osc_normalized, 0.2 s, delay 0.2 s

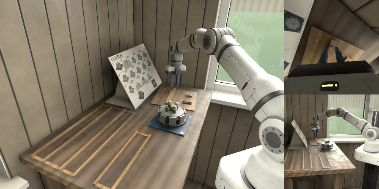R -20 -720 58, 0 -1 -100, -99 14 0, 24. Base. Camera 540 220 507, -31 -84 -44, -94 34 1

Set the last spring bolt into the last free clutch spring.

[-0.001, -0.002, -0.056, 0.000, 0.000, 0.000, 0.56, 0.000, 0.000, 0.000]
